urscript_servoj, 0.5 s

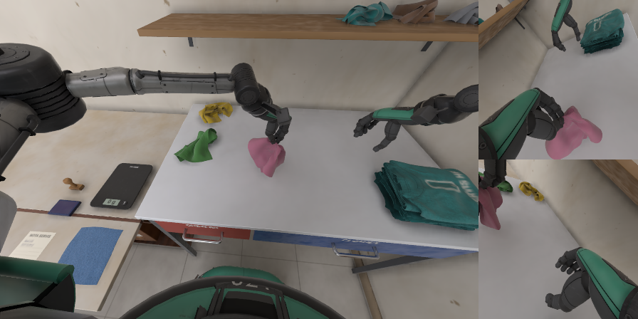R joints 90 79 -89 99 93 -50 -7, 522 -357 1005, 1 0 -100, 90 43 1, 55, tips 15 12 124, 21 81 125, 4 82 125, -13 82 121, -27 84 109. L joints 100 27 -99 100 78 -48 27, 486 -60 1011, 0 0 -100, -62 78 0, 0, tips 16 -45 121, 20 -59 125, 4 -56 124, -13 -53 121, -28 -55 109. Torso joints 302. Base. Head 6 46. Camera 109 8 1354, 64 7 -76, 10 -99 -1
servoj([1.5659, 1.3746, -1.5547, 1.7299, 1.6171, -0.8682, -0.1173]) # right
rq_move(110) # right
set_thumb([0.015, 0.012, 0.124]) # right
set_index([0.021, 0.081, 0.125]) # right
set_middle([0.004, 0.082, 0.125]) # right
set_ring([-0.013, 0.082, 0.121]) # right
set_little([-0.027, 0.084, 0.109]) # right
servoj([1.7416, 0.4794, -1.7344, 1.7383, 1.3667, -0.8447, 0.4664]) # left
rq_move(255) # left
set_thumb([0.016, -0.045, 0.121]) # left
set_index([0.020, -0.059, 0.125]) # left
set_middle([0.004, -0.056, 0.124]) # left
set_ring([-0.013, -0.053, 0.121]) # left
set_little([-0.028, -0.055, 0.109]) # left
set_torso([0.302])
set_base([0.000, 0.000, 0.0000])
set_head([0.1010, 0.7987])

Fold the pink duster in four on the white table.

servoj([1.5670, 1.3753, -1.5541, 1.7310, 1.6166, -0.8694, -0.1167]) # right
rq_move(109) # right
set_ring([-0.013, 0.083, 0.121]) # right
servoj([1.8094, 0.4878, -1.7786, 1.9598, 1.0795, -1.0517, 1.1346]) # left
set_thumb([0.018, -0.065, 0.111]) # left
set_index([0.020, -0.042, 0.118]) # left
set_middle([0.005, -0.050, 0.121]) # left
set_base([0.000, 0.000, 0.0003])
